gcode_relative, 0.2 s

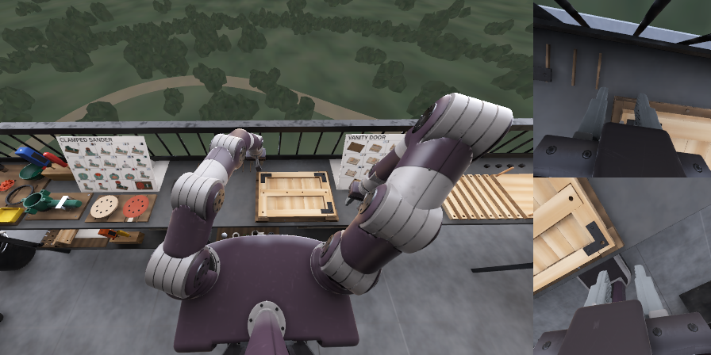R 302 -366 195, 1 -1 -100, -34 -94 0, 34. L 606 34 87, 25 -1 -97, -4 -100 0, 38. Base. Camera 12 -3 870, 53 -1 -85, -3 -100 0

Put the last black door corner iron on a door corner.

T1 G91 G1 X0.0 Y0.8 Z0.3
T2 G91 G1 X0.0 Y0.7 Z0.0
M100 (base) 0.0 54.8 -0.2
